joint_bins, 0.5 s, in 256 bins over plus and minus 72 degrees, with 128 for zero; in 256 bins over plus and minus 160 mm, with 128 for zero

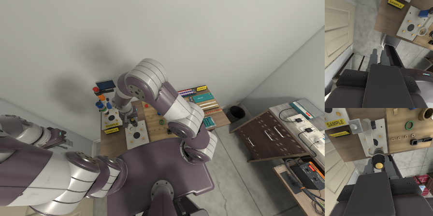R joints -45 34 5 108 -2 33 46, 342 86 294, 1 -1 -100, 0 -100 1, 33. L joints 47 -5 10 131 0 45 -39, 231 373 416, 0 0 -100, 14 -99 0, 13. Torso joints 920. Base. Camera 7 -16 931, 50 -14 -86, -27 -96 0

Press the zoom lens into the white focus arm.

122 135 129 122 128 126 134 63 128 128 128 128 128 128 128 35 128 128 128 128
